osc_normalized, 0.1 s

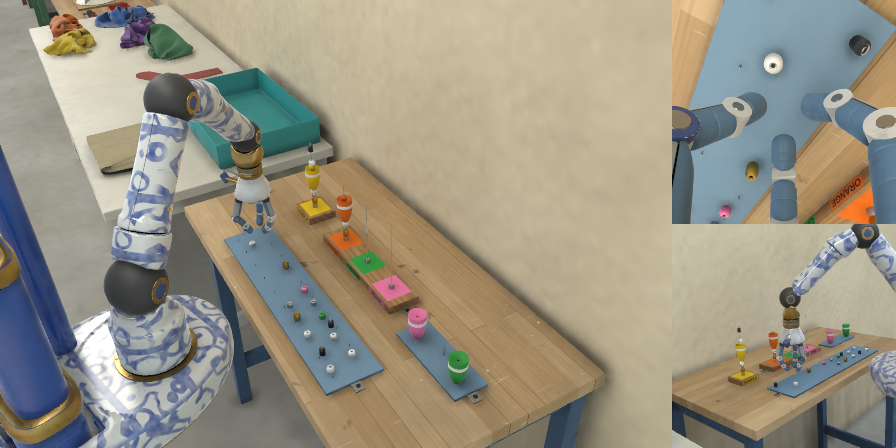R 475 197 75, 0 0 -100, 95 -32 0, 27, tips 0 -22 147, 19 11 147, -19 11 147. Base. Camera -287 -910 979, 56 60 -57, 71 -71 -5

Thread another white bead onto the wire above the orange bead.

[-0.024, 0.033, -0.020, 0.000, 0.000, 0.000, 0.62, 0.000, 0.000, 0.000, 0.000, 0.000, 0.000, 0.000, 0.000, 0.000, 0.000, 0.000, 0.000]
